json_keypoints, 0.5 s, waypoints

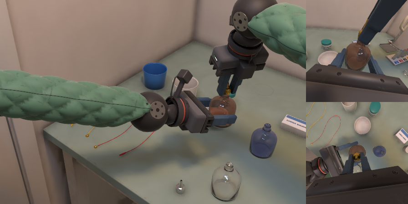R 646 -656 200, 25 0 -97, 1 -100 0, 21. L 650 -657 132, 12 -96 -26, -99 -12 0, 62. Camera 37 -273 660, 77 -25 -59, -30 -95 3
{"right": {"points": [616.4, -656.0, 315.9, 646.3, -635.8, 199.7, 646.6, -676.4, 199.8]}, "left": {"points": [635.5, -541.7, 164.0, 609.1, -661.6, 132.4, 690.4, -651.5, 132.1]}}

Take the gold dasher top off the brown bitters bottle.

{"right": {"points": [622.2, -659.1, 342.5, 652.8, -649.6, 226.4, 652.6, -669.6, 226.4]}, "left": {"points": [634.5, -541.7, 162.8, 612.8, -661.1, 131.4, 684.6, -652.3, 131.5]}}
